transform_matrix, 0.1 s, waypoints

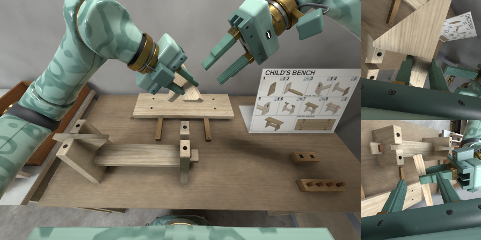R 430 -80 1158, -18 68 -71, -19 69 70, 55. L 438 -20 1108, 20 -68 -71, 18 -68 71, 28. Base. Head 0 52. Camera 157 0 1328, 61 0 -79, 0 -100 0
right matrix: -0.965 -0.192 -0.180 0.430 -0.263 0.686 0.679 -0.080 -0.007 0.702 -0.712 1.158; gripper: 0.055
left matrix: 0.964 0.181 0.197 0.438 0.267 -0.682 -0.681 -0.020 0.011 0.708 -0.706 1.108; gripper: 0.028
base: 0.000 0.000 0.000
head: 0.002 0.908

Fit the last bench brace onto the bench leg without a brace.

right matrix: -0.967 -0.181 -0.181 0.410 -0.256 0.683 0.684 -0.050 0.000 0.708 -0.707 1.128; gripper: 0.044
left matrix: 0.963 0.181 0.197 0.438 0.268 -0.682 -0.680 -0.020 0.011 0.708 -0.706 1.109; gripper: 0.018
head: 0.014 0.907
